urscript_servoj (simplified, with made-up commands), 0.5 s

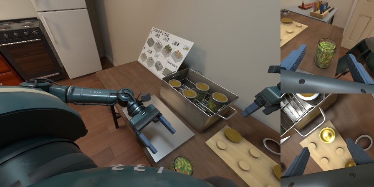R joints 92 34 -90 81 -88 84 6, 555 -163 178, 9 10 -99, 66 -75 -1, 80. L joints 37 64 -63 119 -42 50 -90, 296 82 135, -22 -94 -27, -97 24 -1, 88. Torso joints 408. Base. Head 33 43. Camera 98 45 521, 61 40 -68, 55 -83 0
right: servoj([1.6144, 0.6019, -1.5701, 1.4196, -1.5386, 1.4675, 0.1017])
right: rq_move(69)
left: servoj([0.6420, 1.1169, -1.1050, 2.0807, -0.7402, 0.8797, -1.5645])
left: rq_move(51)
set_torso([0.408])
set_base([0.000, 0.000, 0.0000])
set_head([0.5829, 0.7503])

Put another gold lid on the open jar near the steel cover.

set_base([-0.005, -0.019, 0.0319])
set_head([0.5801, 0.7504])
